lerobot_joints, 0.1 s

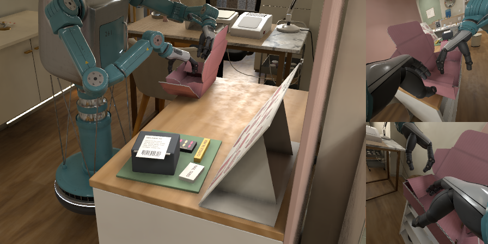R joints 46 22 -48 117 37 -72 42, 462 20 876, -9 37 -92, 88 46 10, 84, tips 15 -2 124, 21 97 125, 4 96 125. L joints 58 48 -47 102 93 -57 -2, 510 129 919, -19 -43 -88, -71 68 -18, 33, tips 15 -23 124, 21 -71 125, 4 -72 125. Torso joints 249. Base. Camera 1072 -1476 1486, -33 82 -47, 93 38 1
{"right_j1.pos": 45.5, "right_j2.pos": 21.7, "right_j3.pos": -48.5, "right_j4.pos": 116.7, "right_j5.pos": 36.8, "right_j6.pos": -72.5, "right_j7.pos": 42.0, "right_grip.pos": 88, "right_thumb_x.pos": 15.3, "right_thumb_y.pos": -2.3, "right_thumb_z.pos": 124.5, "right_index_x.pos": 21.1, "right_index_y.pos": 97.4, "right_index_z.pos": 125.1, "right_middle_x.pos": 4.3, "right_middle_y.pos": 96.2, "right_middle_z.pos": 125.4, "left_j1.pos": 57.6, "left_j2.pos": 47.9, "left_j3.pos": -46.9, "left_j4.pos": 101.6, "left_j5.pos": 93.1, "left_j6.pos": -56.9, "left_j7.pos": -2.4, "left_grip.pos": 34, "left_thumb_x.pos": 15.3, "left_thumb_y.pos": -23.4, "left_thumb_z.pos": 123.8, "left_index_x.pos": 21.4, "left_index_y.pos": -70.6, "left_index_z.pos": 125.0, "left_middle_x.pos": 4.3, "left_middle_y.pos": -71.5, "left_middle_z.pos": 125.3, "t1.pos": 249.3, "forward.pos": 0.0, "left.pos": 0.0, "turn_left.pos": 0.0}

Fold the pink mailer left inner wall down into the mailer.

{"right_j1.pos": 45.6, "right_j2.pos": 21.6, "right_j3.pos": -48.5, "right_j4.pos": 116.6, "right_j5.pos": 36.9, "right_j6.pos": -72.6, "right_j7.pos": 41.9, "right_grip.pos": 86, "right_thumb_x.pos": 15.3, "right_thumb_y.pos": -2.3, "right_thumb_z.pos": 124.4, "right_index_x.pos": 21.1, "right_index_y.pos": 93.5, "right_index_z.pos": 126.1, "right_middle_x.pos": 4.4, "right_middle_y.pos": 96.4, "right_middle_z.pos": 125.4, "left_j1.pos": 58.9, "left_j2.pos": 43.5, "left_j3.pos": -47.0, "left_j4.pos": 97.7, "left_j5.pos": 94.8, "left_j6.pos": -59.4, "left_j7.pos": -22.6, "left_grip.pos": 37, "left_thumb_x.pos": 15.3, "left_thumb_y.pos": -21.7, "left_thumb_z.pos": 124.0, "left_index_x.pos": 21.4, "left_index_y.pos": -72.5, "left_index_z.pos": 125.2, "left_middle_x.pos": 4.3, "left_middle_y.pos": -72.4, "left_middle_z.pos": 125.5, "t1.pos": 249.3, "forward.pos": 0.1, "left.pos": 0.0, "turn_left.pos": 0.0}
